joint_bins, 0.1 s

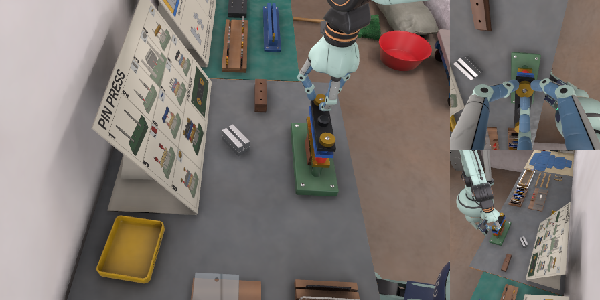R joints 29 9 101 7 59 153, 393 -210 147, 1 0 -100, -100 9 -1, 24, tips 0 -20 146, 17 10 146, -17 10 146. Torso joints 155. Base. Camera 356 408 689, 25 -58 -78, -92 -39 0

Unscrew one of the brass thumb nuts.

128 128 129 128 128 86 16 128 128 127 128 127 127 128 128 128 128 128 128 128
